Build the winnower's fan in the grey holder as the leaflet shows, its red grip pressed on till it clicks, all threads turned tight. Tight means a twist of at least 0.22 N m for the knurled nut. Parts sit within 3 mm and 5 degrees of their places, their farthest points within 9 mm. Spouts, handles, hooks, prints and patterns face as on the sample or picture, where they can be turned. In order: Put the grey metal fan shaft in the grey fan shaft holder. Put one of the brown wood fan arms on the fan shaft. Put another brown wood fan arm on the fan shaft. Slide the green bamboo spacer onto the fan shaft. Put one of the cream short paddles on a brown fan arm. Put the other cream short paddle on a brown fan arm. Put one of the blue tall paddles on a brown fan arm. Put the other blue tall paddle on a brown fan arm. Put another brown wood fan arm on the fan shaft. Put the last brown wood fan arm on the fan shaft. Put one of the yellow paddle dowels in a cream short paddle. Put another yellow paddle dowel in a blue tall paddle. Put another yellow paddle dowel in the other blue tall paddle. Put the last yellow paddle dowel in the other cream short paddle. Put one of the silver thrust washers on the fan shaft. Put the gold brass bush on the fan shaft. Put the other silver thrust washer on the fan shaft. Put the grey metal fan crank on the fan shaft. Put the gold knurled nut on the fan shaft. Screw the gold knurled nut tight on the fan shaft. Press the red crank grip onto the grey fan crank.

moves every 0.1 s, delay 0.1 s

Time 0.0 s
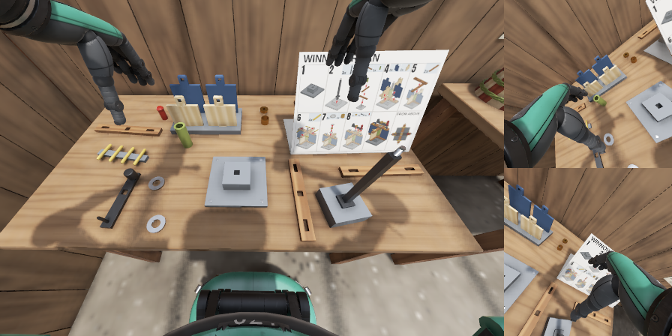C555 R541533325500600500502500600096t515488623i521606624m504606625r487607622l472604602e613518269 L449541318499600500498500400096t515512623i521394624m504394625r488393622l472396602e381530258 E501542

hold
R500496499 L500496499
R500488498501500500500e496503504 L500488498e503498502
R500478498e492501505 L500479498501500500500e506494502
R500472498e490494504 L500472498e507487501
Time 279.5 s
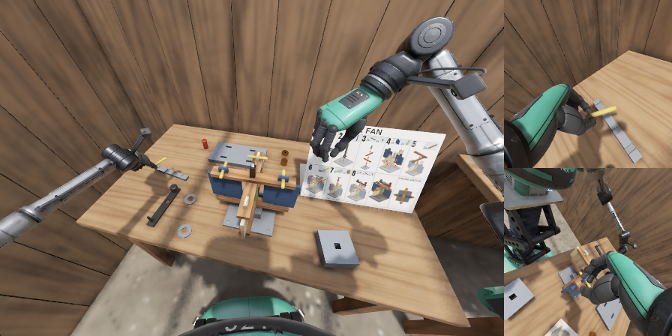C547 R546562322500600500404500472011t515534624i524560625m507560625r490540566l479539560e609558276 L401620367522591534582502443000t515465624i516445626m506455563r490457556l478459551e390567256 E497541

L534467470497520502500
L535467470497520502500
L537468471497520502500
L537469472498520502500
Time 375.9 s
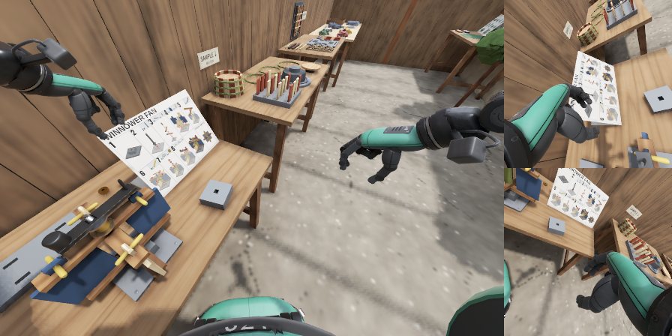C547 R567573319500600500431500573050t515514624i524579625m506579625r490540566l478539559e622564239 L411556338499600500500500400049t515484624i524421625m506421625r490460566l479461559e377544246 E497541

L445495516501491500500
L444499514501491501500r500499500e499495499
L444506512500491501500e499496498
L446514510500491500500
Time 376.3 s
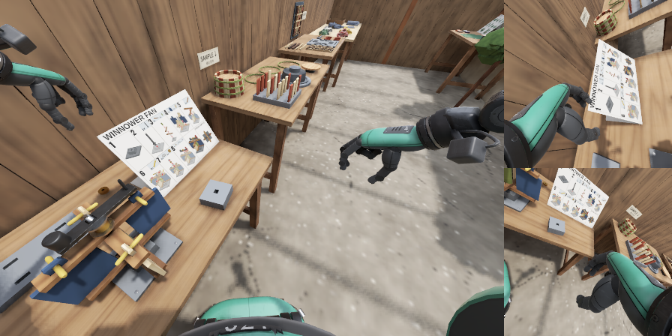C547 R567573319500600500431500573050t515514624i524579625m506579625r490540566l478539559e622564239 L388554345499600500513500401052t515487624i524420625m506419625r490460566l479460559e377542246 E497541

L449524508500491500500
L452532506501491501500
L459540505501491501500
L465545503500491501500
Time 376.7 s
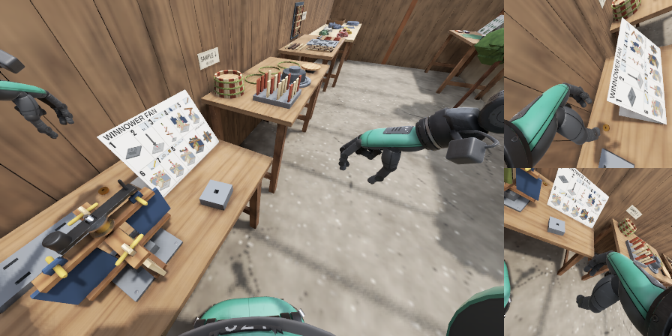C547 R567573319500600500431500573050t515514624i524579625m506579625r490540566l478539559e622564239 L368564348499600500525500403052t515487624i524420625m506419625r490460566l479460559e377543245 E497541

L472550502500491501500
L478553501500491500500
L483556501501492500500
L485556502501492500500
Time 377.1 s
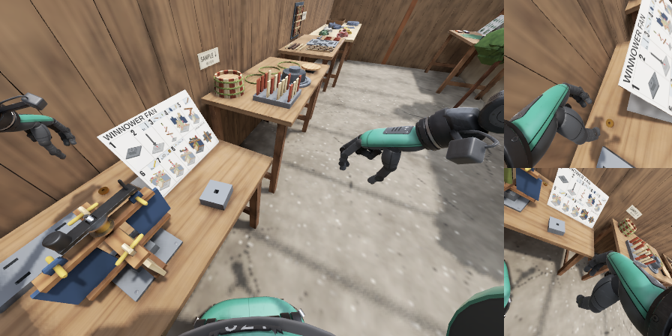C547 R567573319500600500431500573050t515514624i524579625m506579625r490540566l478539559e622564239 L356585348499600500537500407052t515487624i524420625m506419625r490460566l479460559e377547243 E497541

L488557502500492501500
L490557502500493501500e506516507
L491557503500493501500e508517509
L491555505501493500500
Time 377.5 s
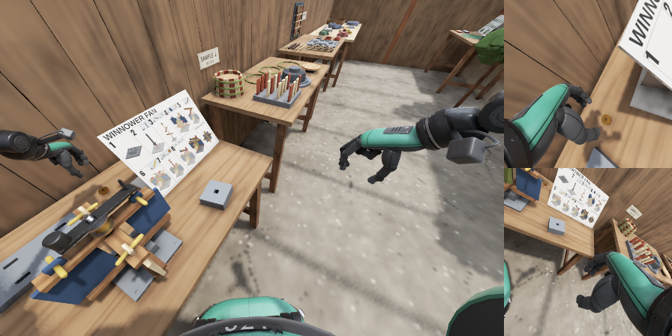C547 R567573319500600500431500573050t515514624i524579625m506579625r490540566l478539559e622564239 L351608349499600500546501411052t515487624i524420625m506419625r490460566l479460559e379553245 E497541

L491549506501494500500
L490540506500496500500
L490525505500497501500
L492513504
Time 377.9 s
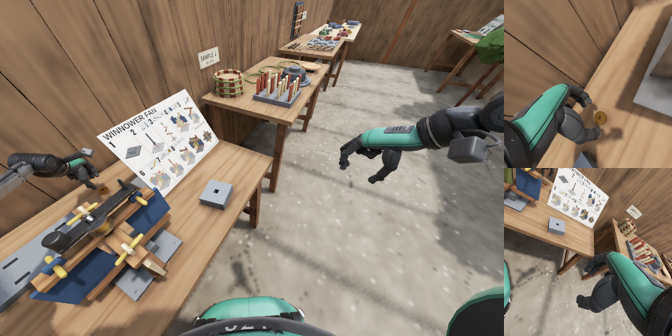C547 R567573319500600500431500573050t515514624i524579625m506579625r490540566l478539559e622564239 L347626351499600500552500415052t515487624i524420625m506419625r490460566l479460559e385561251 E497541

L495505502
hold
L500500500
L500500500
hold
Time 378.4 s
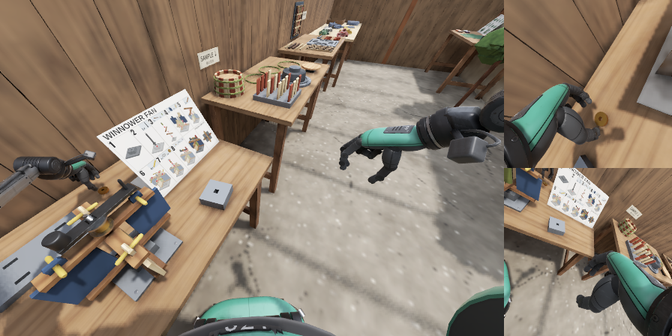C547 R567573319500600500431500573050t515514624i524579625m506579625r490540566l478539559e622564239 L345629352498600501553501415052t515487624i524420625m506419625r490460566l479460559e387562254 E497541

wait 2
L500503500
L500507500500499499500
L501514500
L500518500
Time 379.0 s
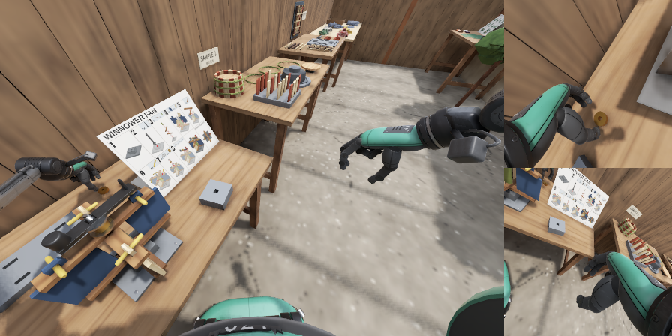C547 R567573319500600500431500573050t515514624i524579625m506579625r490540566l478539559e622564239 L345630352499600500554501416052t515487624i524420625m506419625r490460566l479460559e387563255 E497541

L501522500
L500521500
L501516500
L500510500
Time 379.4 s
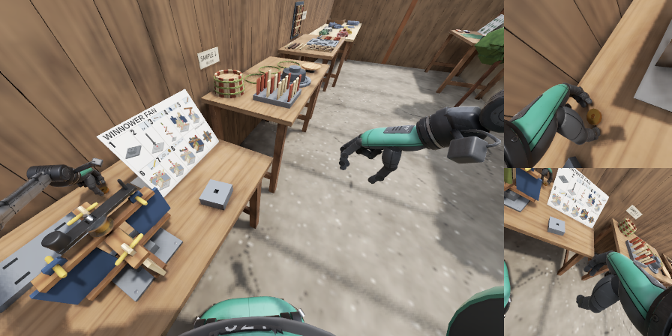C547 R567573319500600500431500573050t515514624i524579625m506579625r490540566l478539559e622564239 L345638352499600500554501416052t515487624i524420625m506419625r490460566l479460559e391566258 E497541

hold
hold
hold
L500500500
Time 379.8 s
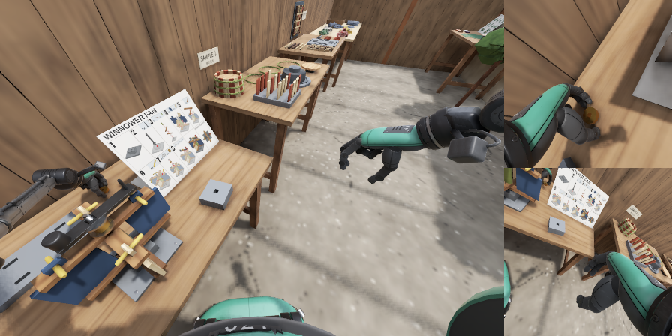C547 R567573319500600500431500573050t515514624i524579625m506579625r490540566l478539559e622564239 L345641352499600501554501416052t515487624i524420625m506419625r490460566l479460559e392567259 E497541

Lt500497500i500503500m500503500
L500500500t500491500i500508500m500508500
Lt500488500i500512500m500512500
Lt500489500i500511500m500511500
Lt501490498i499505499m500505498r500500499
Lt502475492i498511497m500511496r500500497l500500498
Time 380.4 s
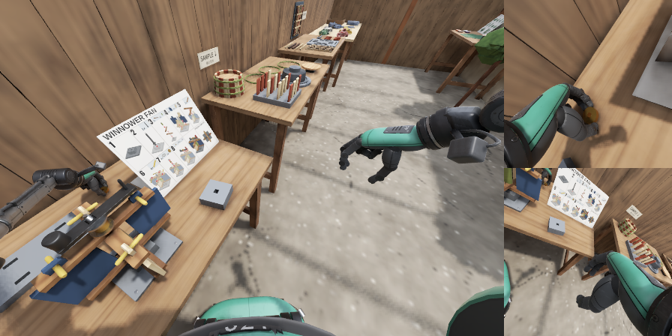C547 R567573319500600500431500573050t515514624i524579625m506579625r490540566l478539559e622564239 L345641352499600501554501416031t515476625i524431625m506431625r490460566l479460559e392567259 E497541

Lt504463484i498518494m500517492
Lr500500497l501500497
Lt503465485i498521493m499520492r500500497
Lt503467486i497520494r500500497l501500498
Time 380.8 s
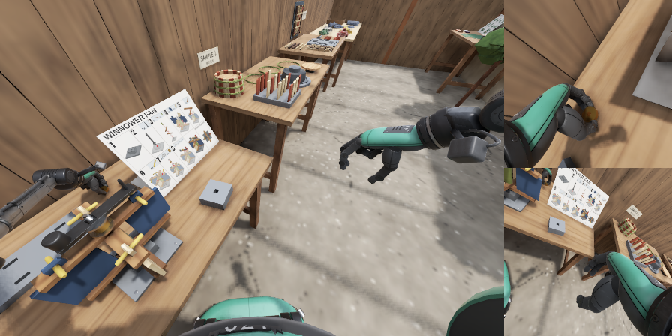C547 R567573319500600500431500573050t515514624i524579625m506579625r490540566l478539559e622564239 L345641352499600501554501416026t516472623i524432625m507431625r490460563l479460557e392567259 E497541

Lt502470488i497517495m499518494r500500497l500500498
L500498500t501475491i497512496m500513495r500500497l500500498
L500495500t501481494i498510498m500510497l500500498
L500489499t500485496i499508498m500508497r500499498l500499498
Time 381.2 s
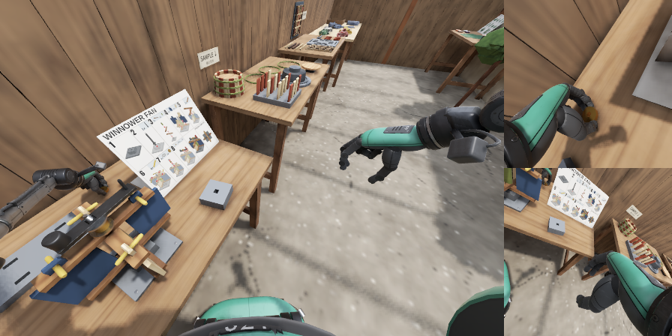C547 R567573319500600500431500573050t515514624i524579625m506579625r490540566l478539559e622564239 L345641352499600501554501416026t516473624i524433625m506431625r491460559l479460554e392567259 E497541

L502479498500501500500t500487497i499507499m500507498l500499498
L506470495500502500500t500489497i499506498m500506498r499499498
L515463489500503500500t500488497m500507498r499499499l500499499
L524461482500504500500t501485496i499507498m500508497
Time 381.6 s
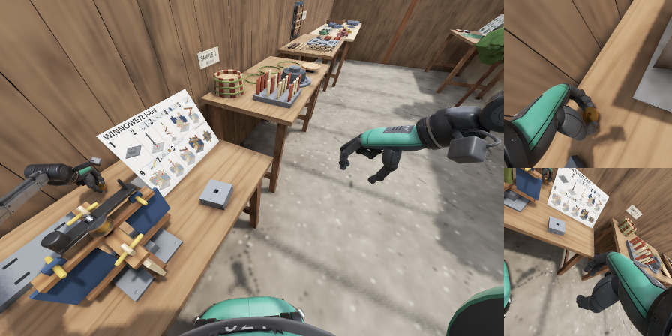C547 R567573319500600500431500573050t515514624i524579625m506579625r490540566l478539559e622564239 L346634352499600501553501415027t515474624i524433625m506431625r490459557l479459552e388565254 E497541

L531462478500505500500t501480494i498510497m500511496r500498499e475471462
L534463477500506499500t502477493i498511497m499512496
L537465477499506499500t502476492
L539467478499506499500t502475492i498512497m500513496
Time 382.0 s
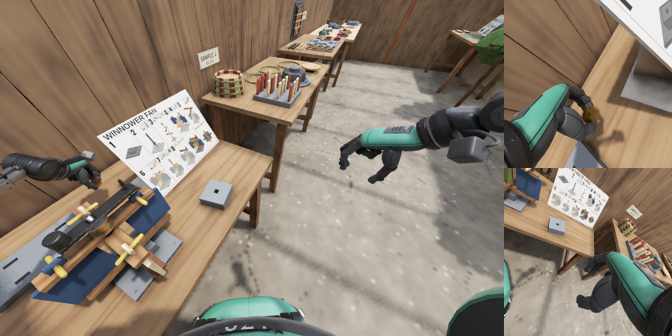C547 R567573319500600500431500573050t515514624i524579625m506579625r490540566l478539559e622564239 L358619344498600501547502412027t515474624i524433625m506432625r490457556l478458551e378554239 E497541

L541468482499506499500m500513495
L543468487499506499500
L546470493499506499500t502477493
L547472500500506499500t501478493i499510497m500511496
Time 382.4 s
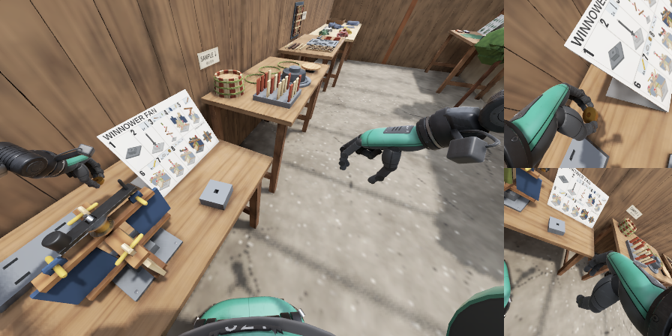C547 R567573319500600500431500573050t515514624i524579625m506579625r490540566l478539559e622564239 L375606336499600500540501408026t515474624i524433625m506432625r490457556l478458551e374542231 E497541

L548474509500505499500t501480494
L548476515500505499500i499509498m500510497
L547479519500504500500t501481495
L545480519t501482495i498508498
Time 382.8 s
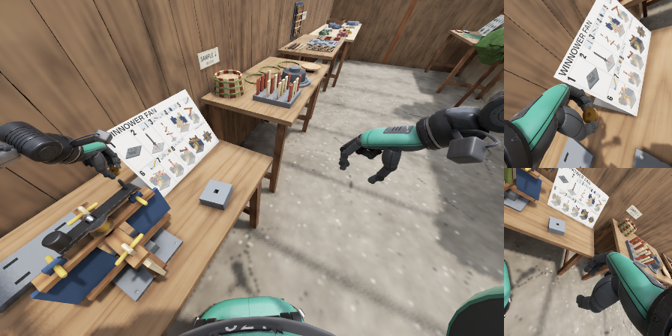C547 R567573319500600500431500573050t515514624i524579625m506579625r490540566l478539559e622564239 L394596339500600500533500406026t515474624i524433625m506432625r490457556l478458551e375546235 E497541

L540482515500501500500m500510497
L533484510t501484496i499508498m500509497
L523487505i499507498
L514491501t500485496m500508497
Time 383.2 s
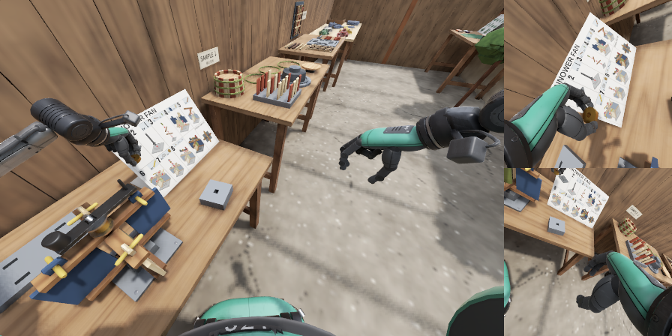C547 R567573319500600500431500573050t515514624i524579625m506579625r490540566l478539559e622564239 L411588345499600500531501405027t515474624i524433625m506432625r490457556l478458551e381555246 E497541

L506495500
hold
hold
Lt501483496i499508498m500509497
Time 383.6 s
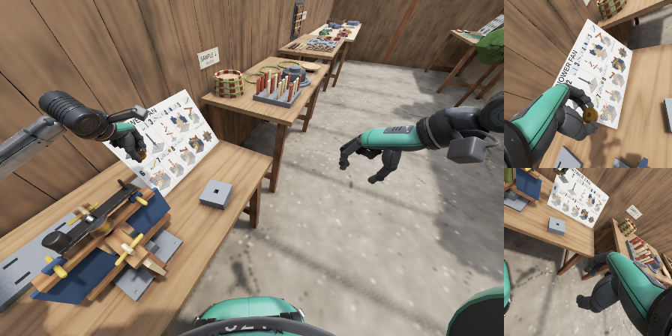C547 R567573319500600500431500573050t515514624i524579625m506579625r490540566l478539559e622564239 L414586346499600500531501405027t515474624i524433625m506432625r490457556l478458551e382556249 E497541

B500500501
B498502508
B495505521
B491510536
Lt501485496i499507498m500508497 B487513550
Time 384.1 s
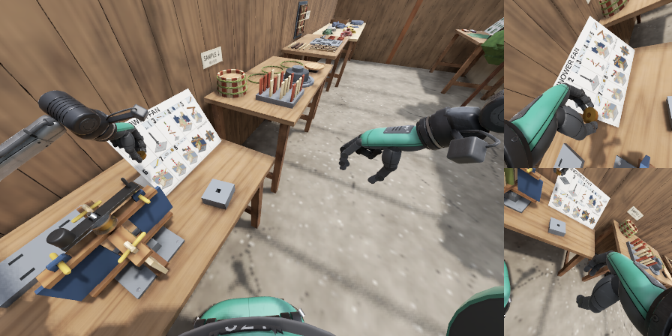C547 R567573319499600500431500573050t515514624i524579625m506579625r490540566l478539559e622564238 L414586346499600500531501405027t515474624i524433625m506432625r490457556l478458551e381556249 E497541

B484516562
B481518571
B480519575
B480519576
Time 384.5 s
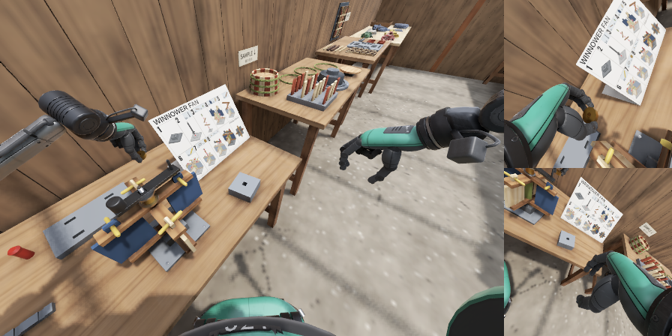C547 R567573319500600500431500573050t515514624i524579625m506579625r490540566l478539559e622564239 L414586346499600500531501405027t515474624i524433625m506432625r490457556l478458551e382556249 E497541

B481518575
B482517570
B484515561
B487513548
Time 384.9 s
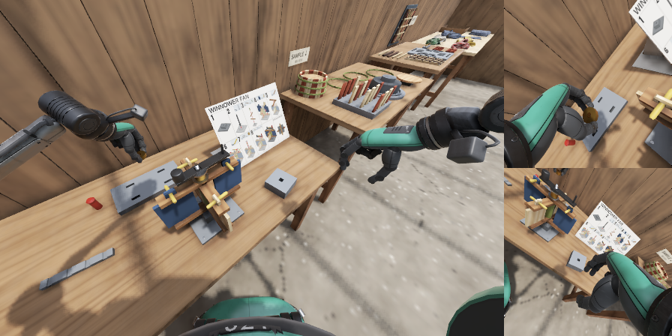C547 R567573319500600500431500573050t515514624i524579625m506579625r490540566l478539559e623564239 L414586346500600501531501405027t515474624i524433625m506432625r490457556l478458551e382556249 E497541

B491509535
B495505519
hold
hold
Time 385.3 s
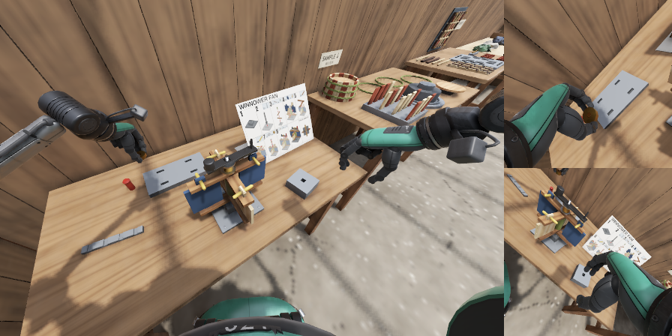C546 R567573319500600500431500573050t515514624i524579625m506579625r490540566l478539559e623564239 L414586346500600501531501405027t515474624i524433625m506432625r490457556l478458551e383556250 E497541

hold
hold
hold
L504498498
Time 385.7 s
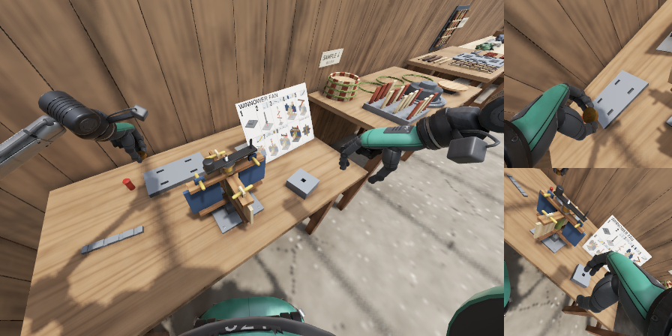C547 R567573319500600500431500573050t515514624i524579625m506579625r490540566l478539559e622564239 L414586346499600500531501405027t515474624i524433625m506432625r490457556l478458551e382556249 E497541

L512497498
L524494497500501500500
L533490496500503500500
L542483496500504500500
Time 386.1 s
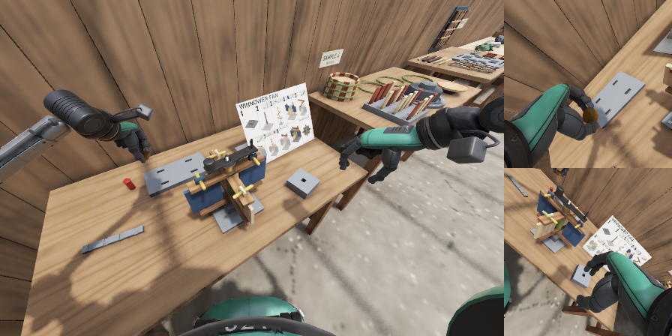C547 R567573319500600500431500573050t515514624i524579625m506579625r490540566l478539559e622564239 L419585345499600500531501405027t515474624i524433625m506432625r490457556l478458551e383557251 E497541

L548477497500505500500
L551472499500506500500
L551471500500507500500
L551473500500507500500
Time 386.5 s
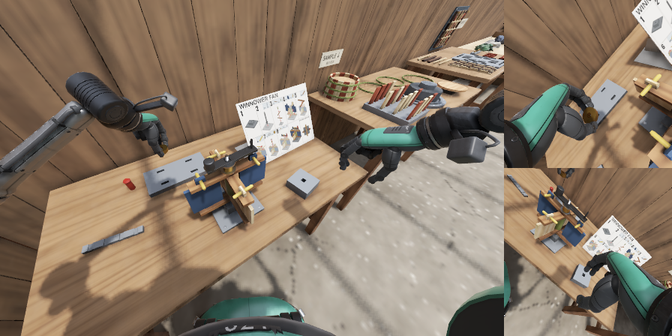C547 R567573319500600500431500573050t515514624i524579625m506579625r490540566l478539559e622564239 L437577344500600501524501403027t515474624i524433625m506432625r490457556l478458551e390560262 E497541

L552477499499507500500
L554483497499507500500
L555490494500507500500e530497527
L554499491500507500500
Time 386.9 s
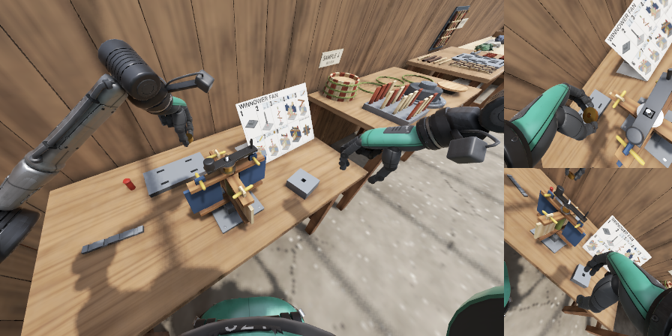C547 R567573319500600500431500573050t515514624i524579625m506579625r490540566l478539559e622564239 L459568344499600500515500401027t515474624i524433625m506432625r490457556l478458551e402560276 E497541

L550506489500506499500
L539512489500504499500
L527514491
L514513495500501500500
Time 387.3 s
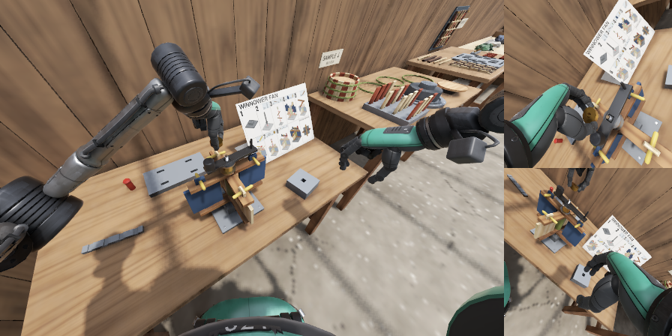C547 R567573319500600500431500573050t515514624i524579625m506579625r490540566l478539559e622564239 L479569340500600500506500400027t515474624i524433625m506432625r490457556l478458551e413561283 E497541

L505511498
L500507500
hold
L500500500
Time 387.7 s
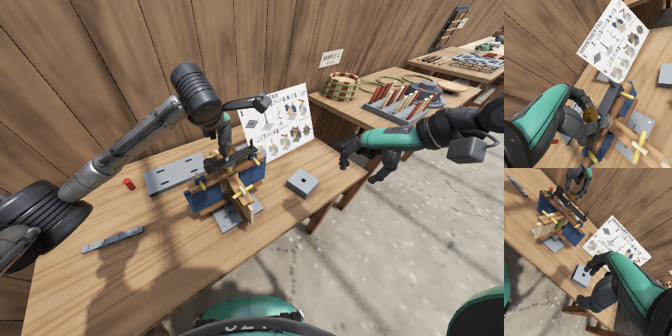C547 R567573319500600500431500573050t515514624i524579625m506579625r490540566l478539559e622564239 L482574339500600500506500400027t515474624i524433625m506432625r490457556l478458551e415563283 E497541

hold
hold
L501503501
L501507501500500501500
L501509501
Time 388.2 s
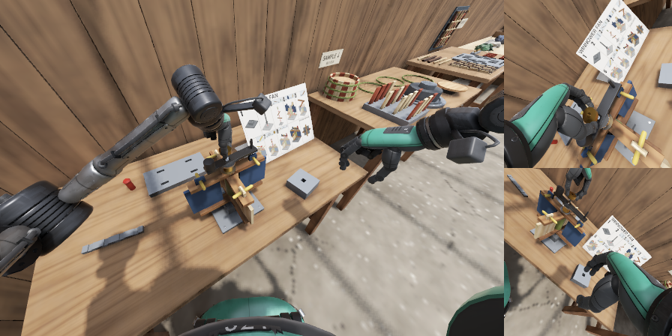C547 R567573319500600500431500573050t515514624i524579625m506579625r490540566l478539559e622564239 L483575339500600500506500400027t515474624i524433625m506432625r490457556l478458551e415564282 E497541

L501508500500500501500
L501507500
L500506500
L500505500
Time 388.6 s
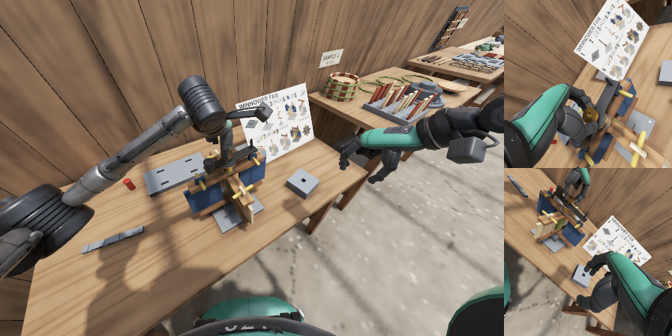C547 R567573319500600500431500573050t515514624i524579625m506579625r490540566l478539559e622564239 L483579339498600500506500400027t515474624i524433625m506432625r490457556l478458551e415565282 E497541

L500504500
L500502500
hold
Lt502483495i498507498m500509497
hold
L500501500500502500500
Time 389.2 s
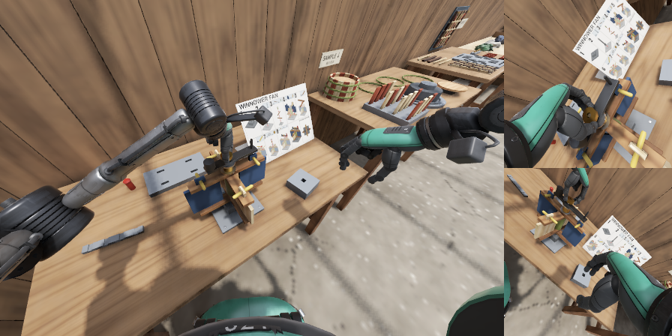C547 R567573319500600500431500573050t515514624i524579625m506579625r490540566l478539559e622564239 L483580339499600500506500400027t515474624i524433625m506432625r490457556l478458551e415565281 E497541

L500501499500511500500t502481495i499508498m500510497
L500500499499522500500t502479494i499509498m500511496
L500501499499537501500t501478494i499510498e477494489
L500501499500548500500
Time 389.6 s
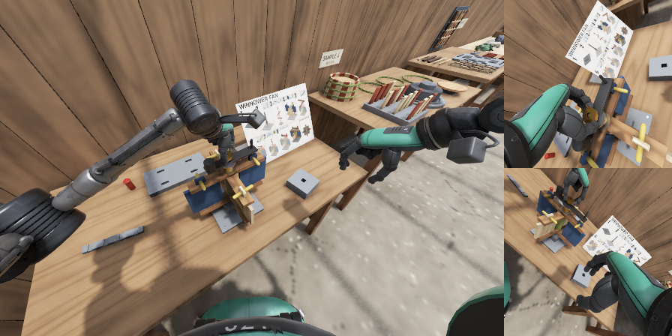C547 R567573319500600500431500573050t515514624i524579625m506579625r490540566l478539559e622564239 L483580339498600500485499401027t516474624i523433625m506432625r490457556l478458551e412565280 E497541

L499501499500554500500t501479494
L499501499500555499500t501481494i499509497m500510496
L499501500500555499500t500482495i499508498m501509497
L499501500500555499500t500484496i499507498m501508497
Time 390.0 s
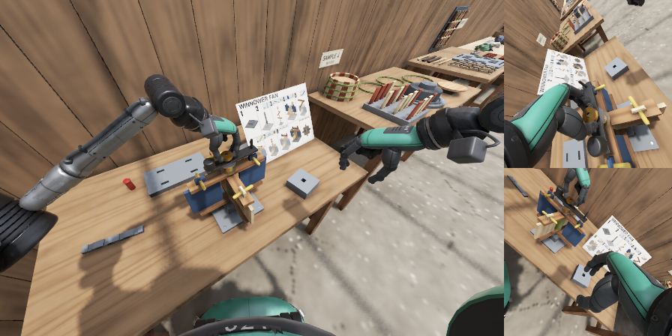C547 R567573319500600500431500573050t515514624i524579625m506579625r490540566l478539559e622564239 L483580339498600501422499438026t516474624i524434625m506432625r490457556l478458551e404562276 E497541

L500501500500556500500
L500501500500556500500
L500501500499556500500
L500501500499555500500
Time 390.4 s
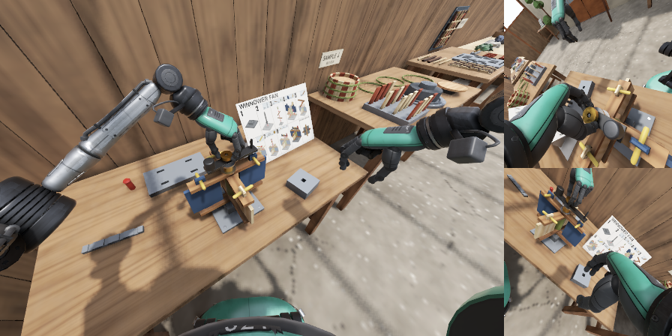C547 R567573319500600500431500573050t515514624i524579625m506579625r490540566l478539559e622564239 L482580339499600503400499510027t516474624i524434625m507432625r490457556l478458551e410560282 E497541

L500501500500555500500t500482495e537476526
L500501499500556500500e533463524
L500501500500556501500e534454522
L500501500500555501500e537454518
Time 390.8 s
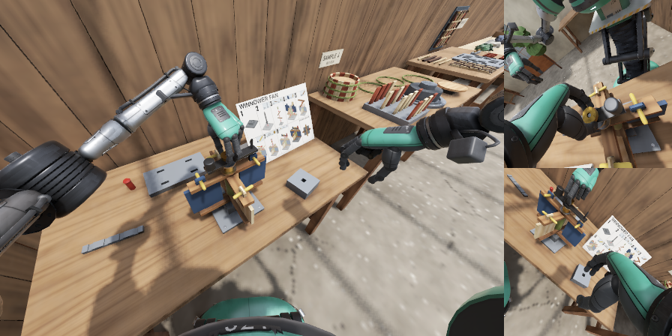C547 R567573319500600500431500573050t515514624i524579625m506579625r490540566l478539559e622564239 L482580339502600502436499577027t516474624i524434625m507432625r490457556l478458551e424550292 E497541

L500501500500551501500e537455513
L500501500500548501500
L499501501500542501500
L499500501500534501500
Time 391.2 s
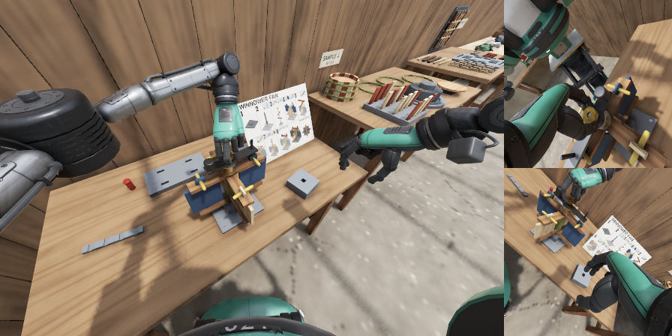C547 R567573319500600500431500573050t515514624i524579625m506579625r490540566l478539559e622564239 L482581340503600501501499600027t516474624i524433625m507432625r490457556l478458551e438532297 E497541

L499500501500522501500t500481494i498508498m499509497
L500501500500511501500
hold
Lt500480494i499509497
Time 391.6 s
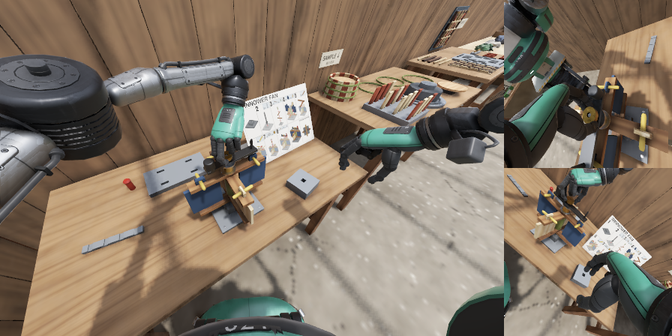C547 R567573319500600500431500573050t515514624i524579625m506579625r490540566l478539559e622564239 L482581340502600500528499596027t516474624i523433625m506432625r490457556l478458551e445524297 E497541

Lt500479494m500510497
L500501499500499501500t500490498i499505499m500505499
L501500499500498502500t500501500i499500500m500500501
L501500499500497502500i500499500m500499500
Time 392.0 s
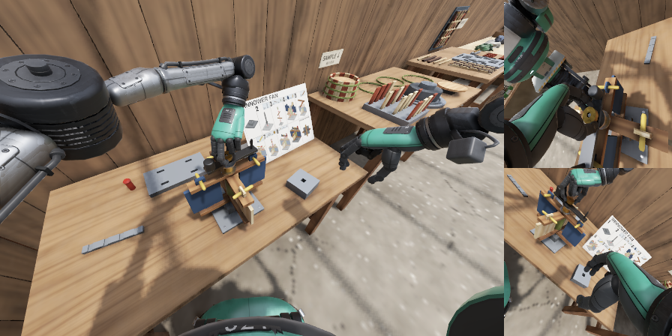C547 R567573319500600500431500573050t515514624i524579625m506579625r490540566l478539559e622564239 L482581340501600500527500596027t516475624i524433625m506432625r490457556l478458551e445524297 E497541

L501501500500496501500t500501500i500498500m500498500
L501498500500489500500t500501500i500498500m500498499e497498500
L501493499500480500500t500503500i500497500m500497500
L500489500500466500500t499504500i500495500m500496500r500501502l500501503
